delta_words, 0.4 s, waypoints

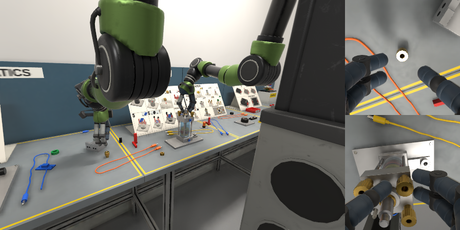R 80 214 817, 0 100 0, 84 0 55, 23, tips 0 -21 145, 12 19 147, -12 19 147. L -285 301 605, 0 100 0, -7 0 100, 34, tips 0 26 145, 12 -25 147, -12 -25 147. Base. Camera 388, 1 29 96, 100 -3 0

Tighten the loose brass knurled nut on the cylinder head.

R up 1 tipaway 0 close 10t500505500i500496500m500494500 L right 0 close 1t500500501i500500500m500500500 B500500500
